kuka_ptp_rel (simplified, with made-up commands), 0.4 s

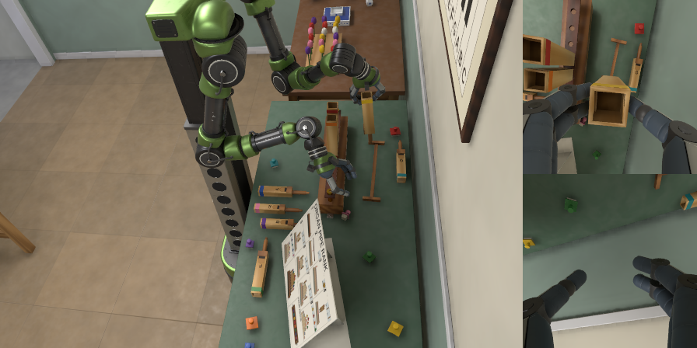R joints -7 -25 132 -46 -86 -61, 424 -280 299, 64 -7 -77, 19 98 7, 53, tips 0 -36 145, 12 34 146, -12 34 146. L joints -38 13 120 -37 -101 -161, 476 30 403, 5 23 -97, 100 6 7, 31, tips 0 24 144, 12 -25 146, -12 -25 146. Torso joints 783. Base. Camera 458 -1216 1481, -22 62 -76, 98 16 -14

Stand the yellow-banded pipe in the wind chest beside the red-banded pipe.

R: PTP_REL {A1 21.30, A2 5.34, A3 3.13, A4 5.89, A5 -12.19, A6 -26.01}
R: GRIP(53.3)
L: PTP_REL {A1 5.45, A2 -11.95, A3 9.51, A4 5.47, A5 1.90, A6 -2.58}
L: GRIP(16.8)
